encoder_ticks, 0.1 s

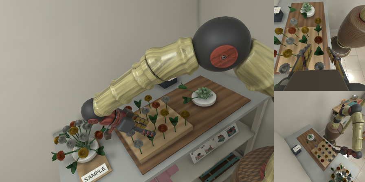R joints -65 21 21 81 -24 87 146, 347 417 181, 18 -59 -79, -96 -30 1, 58. Torso joints 116. Base. Camera -161 455 761, 81 -5 -59, -21 -96 -20
1306,2292,2283,2967,1775,3041,3706,58,116,0,0,2048

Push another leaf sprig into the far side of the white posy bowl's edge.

1306,2293,2284,2967,1775,3038,3706,58,116,0,0,2048
